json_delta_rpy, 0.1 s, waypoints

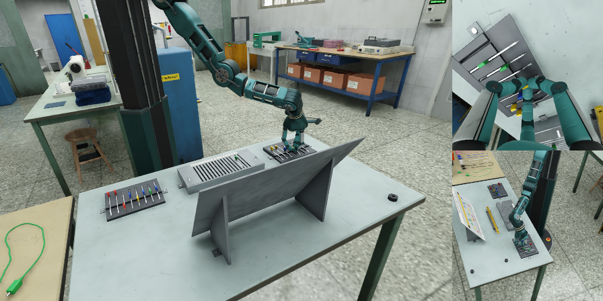R 552 33 863, 0 0 -100, -31 -95 0, 2, tips 0 -10 151, 7 4 151, -8 5 152. Base. Camera 568 -937 1375, -28 83 -48, 96 28 -6

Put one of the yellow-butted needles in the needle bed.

{"arm": {"position": {"x": -0.9, "y": -10.7, "z": 46.8}, "rotation": {"roll": -2.5, "pitch": -2.4, "yaw": 5.2}, "grip": 0.00, "thumb": {"thumb_x": 0.0, "thumb_y": 5.8, "thumb_z": -3.0}, "index": {"index_x": -6.4, "index_y": -3.8, "index_z": -3.5}, "middle": {"middle_x": 8.2, "middle_y": -4.8, "middle_z": -4.9}}, "base": {"forward": 0.4, "left": 0.0, "turn_left": 0.0}}
